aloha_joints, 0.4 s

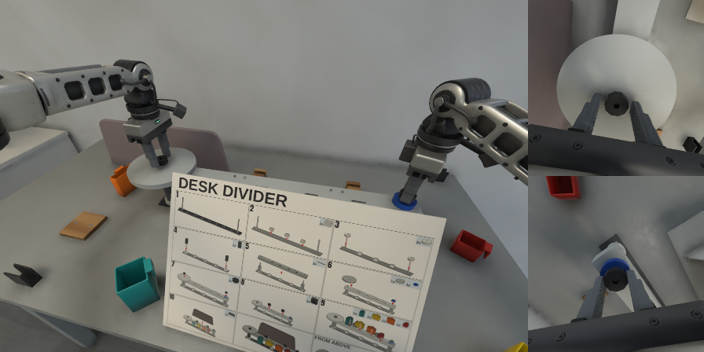R joints 75 26 -61 65 -112 104 144, 566 -199 912, 0 0 -100, -93 36 0, 33. L joints 99 47 -108 54 -78 84 -85, 552 420 912, 0 0 -100, -100 0 0, 44. Torso joints 365. Base. Head 14 38. Camera 124 22 1251, 76 19 -62, 25 -97 0
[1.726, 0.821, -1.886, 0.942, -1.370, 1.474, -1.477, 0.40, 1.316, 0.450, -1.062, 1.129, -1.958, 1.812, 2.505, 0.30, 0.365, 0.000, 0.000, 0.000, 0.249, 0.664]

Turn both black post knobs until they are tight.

[1.725, 0.820, -1.886, 0.942, -1.370, 1.474, -1.441, 0.25, 1.316, 0.450, -1.063, 1.128, -1.959, 1.814, 2.505, 0.21, 0.365, 0.000, 0.000, 0.000, 0.249, 0.664]
